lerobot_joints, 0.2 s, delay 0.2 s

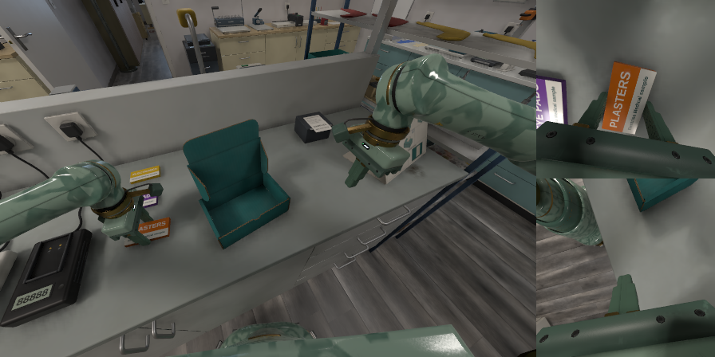R joints 88 56 -70 121 138 -123 2, 411 -226 162, -3 9 -100, 96 27 0, 0. L joints 56 65 -61 119 105 -108 6, 402 313 15, 0 0 -100, -98 -20 0, 57. Torso joints 310. Base. Head -5 49. Camera 155 -6 483, 66 -6 -75, -8 -100 0
{"right_j1.pos": 87.8, "right_j2.pos": 55.8, "right_j3.pos": -69.6, "right_j4.pos": 120.7, "right_j5.pos": 137.5, "right_j6.pos": -123.1, "right_j7.pos": 1.9, "right_grip.pos": 0, "left_j1.pos": 55.9, "left_j2.pos": 65.5, "left_j3.pos": -60.9, "left_j4.pos": 119.4, "left_j5.pos": 105.4, "left_j6.pos": -108.0, "left_j7.pos": 5.9, "left_grip.pos": 51, "t1.pos": 310.2, "forward.pos": 0.0, "left.pos": 0.0, "turn_left.pos": 0.0, "pan.pos": -4.8, "tilt.pos": 48.7}

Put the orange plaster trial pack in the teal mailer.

{"right_j1.pos": 87.8, "right_j2.pos": 55.8, "right_j3.pos": -69.6, "right_j4.pos": 120.7, "right_j5.pos": 137.5, "right_j6.pos": -123.1, "right_j7.pos": 1.8, "right_grip.pos": 0, "left_j1.pos": 56.1, "left_j2.pos": 65.3, "left_j3.pos": -60.8, "left_j4.pos": 119.1, "left_j5.pos": 105.6, "left_j6.pos": -108.1, "left_j7.pos": 5.9, "left_grip.pos": 48, "t1.pos": 310.2, "forward.pos": 0.1, "left.pos": 0.3, "turn_left.pos": 0.0, "pan.pos": -4.6, "tilt.pos": 48.7}
